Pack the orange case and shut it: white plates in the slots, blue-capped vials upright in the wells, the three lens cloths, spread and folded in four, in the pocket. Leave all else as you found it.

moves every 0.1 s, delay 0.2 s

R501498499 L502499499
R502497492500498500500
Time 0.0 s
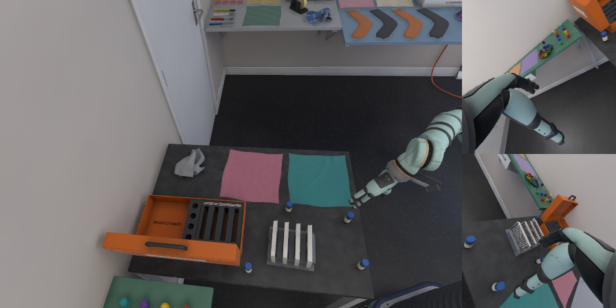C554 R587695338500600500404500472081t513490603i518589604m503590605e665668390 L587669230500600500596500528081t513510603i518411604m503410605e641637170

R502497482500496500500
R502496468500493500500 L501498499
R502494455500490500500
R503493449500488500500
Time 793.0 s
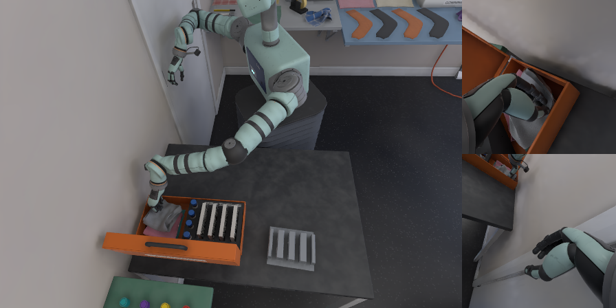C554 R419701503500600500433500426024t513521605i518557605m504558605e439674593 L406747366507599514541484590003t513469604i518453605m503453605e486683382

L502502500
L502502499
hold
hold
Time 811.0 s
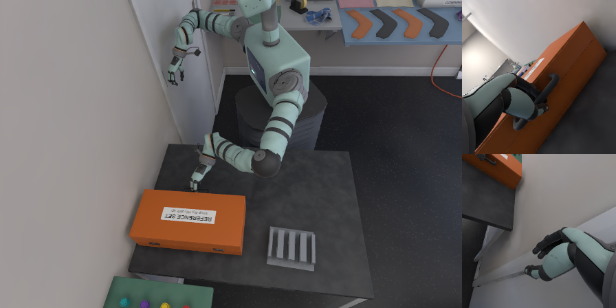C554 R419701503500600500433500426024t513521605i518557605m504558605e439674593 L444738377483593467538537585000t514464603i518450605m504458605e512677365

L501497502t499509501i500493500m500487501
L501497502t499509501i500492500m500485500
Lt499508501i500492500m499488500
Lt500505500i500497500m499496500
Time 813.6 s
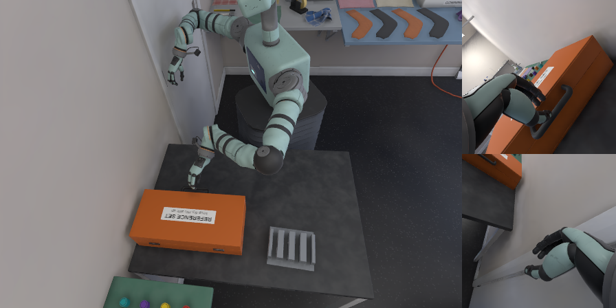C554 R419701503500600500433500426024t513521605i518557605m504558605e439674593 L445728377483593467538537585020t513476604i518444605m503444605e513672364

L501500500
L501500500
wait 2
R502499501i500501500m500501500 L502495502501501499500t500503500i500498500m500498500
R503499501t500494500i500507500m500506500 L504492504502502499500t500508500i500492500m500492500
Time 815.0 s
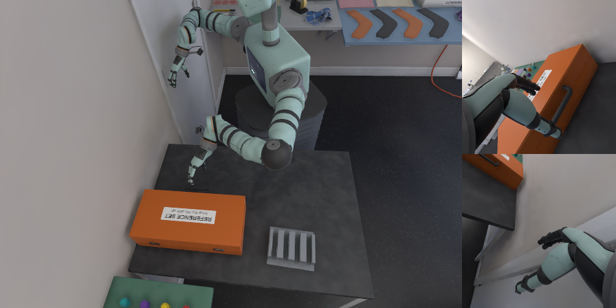C554 R422701504500600500433500426081t513492604i518588604m503588605e440673594 L449717384487597480550524583081t513508604i518414605m503412606e520662362

R505499502 L508486510504506497500
R505498501 L509487510504505497500
R505498501 L509487510504505497500
R505499502 L508487511504506497500
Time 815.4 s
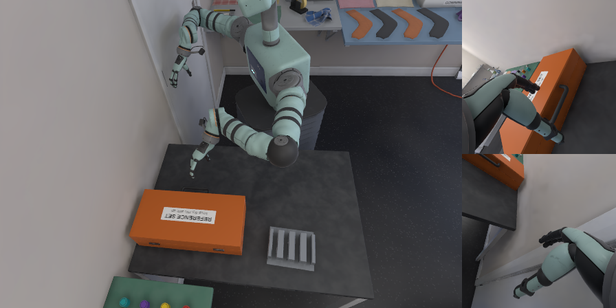C554 R424701504500600500433500426081t513490603i518589604m503590605e441672595 L452712388491599487559516579081t512510603i518414605m504410606e524658362

R505499502 L509487511503506497500
R505499501 L509487511503505498500
R504498501 L508488509503505498500
R503498501 L507490508503505498500
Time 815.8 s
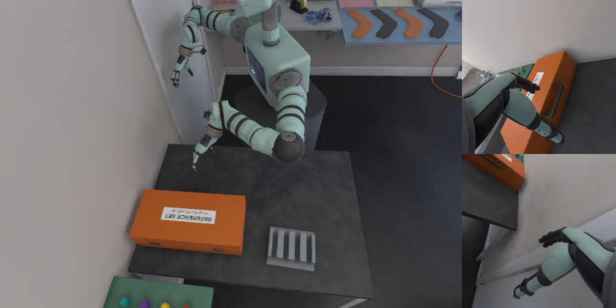C554 R426702505500600500433500426081t513490603i518589604m503590605e441672595 L456707392494599492565511575081t512510603i518414605m504410606e527655362

R503499501 L505492506502503498500
R503499501 L504494504
L502496503501501499500
hold
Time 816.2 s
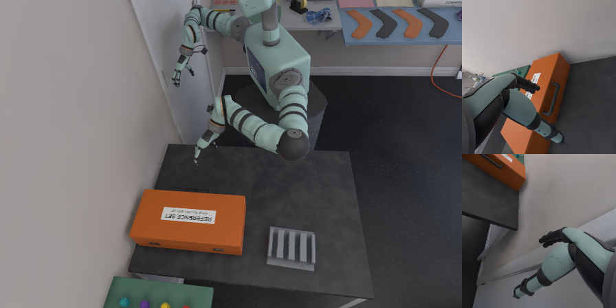C554 R427702505500600500433500426081t513490603i518589604m503590605e442671596 L458704396496600495569506572081t512510603i518414605m504410606e529652362

hold
hold
hold
hold
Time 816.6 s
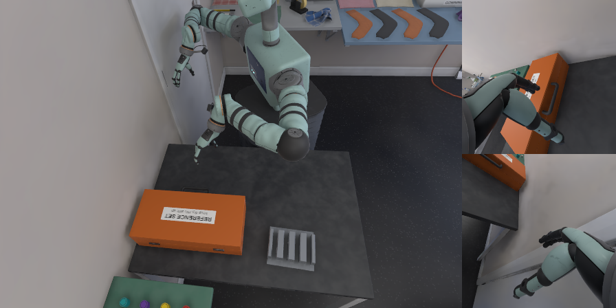C554 R427701505500600500433500426081t513490603i518589604m503590605e442671596 L458703396497600496570505571081t512510603i518414605m504410606e530652362

hold
hold
hold
hold
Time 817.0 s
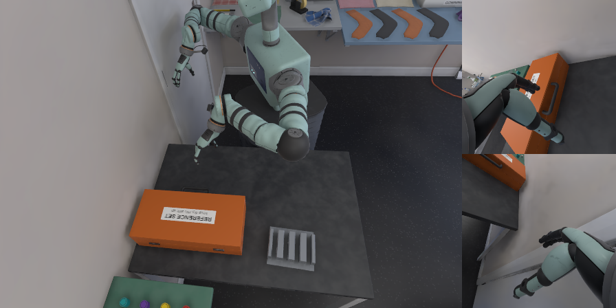C554 R427701505500600500433500426081t513490603i518589604m503590605e442671596 L458703396497600496570505571081t512510603i518414605m504410606e530652362

hold
hold
hold
hold
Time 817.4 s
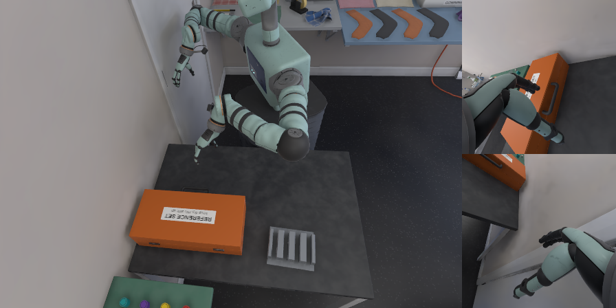C554 R427701505500600500433500426081t513490603i518589604m503590605e442671596 L458703396497600496570505571081t512510603i518414605m504410606e530652362

done
